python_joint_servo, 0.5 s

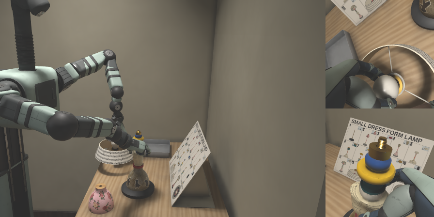R joints 82 19 74 97 24 28 -27, 502 108 921, -11 58 -80, 99 17 0, 63, tips 13 2 105, 20 77 105, 5 77 105, -8 34 56. L joints 129 53 13 128 42 12 -4, 319 312 871, -45 -25 -86, -75 -42 51, 38, tips 12 -14 104, 20 -65 105, 5 -64 105, -8 -36 47. Torso joints 786. Base. Camera 779 -995 1457, -15 95 -27, 99 16 3
right.servo_j([1.440, 0.326, 1.300, 1.684, 0.413, 0.490, -0.467])
right.gripper.move(0.063)
right.move_thumb(0.013, 0.002, 0.105)
right.move_index(0.020, 0.077, 0.105)
right.move_middle(0.005, 0.077, 0.105)
right.move_ring(-0.008, 0.034, 0.056)
left.servo_j([2.259, 0.920, 0.221, 2.236, 0.726, 0.203, -0.066])
left.gripper.move(0.038)
left.move_thumb(0.012, -0.014, 0.104)
left.move_index(0.020, -0.065, 0.105)
left.move_middle(0.005, -0.064, 0.105)
left.move_ring(-0.008, -0.036, 0.047)
torso.move(0.786)
base.move(0.000, 0.000, 0.000)

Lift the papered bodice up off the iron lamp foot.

right.servo_j([1.440, 0.328, 1.300, 1.687, 0.413, 0.492, -0.467])
right.move_middle(0.005, 0.077, 0.106)
left.servo_j([1.993, 0.889, 0.251, 2.100, 0.537, 0.290, -0.305])
left.gripper.move(0.023)
left.move_thumb(0.013, -0.031, 0.101)
left.move_index(0.019, -0.056, 0.104)
left.move_middle(0.005, -0.055, 0.103)
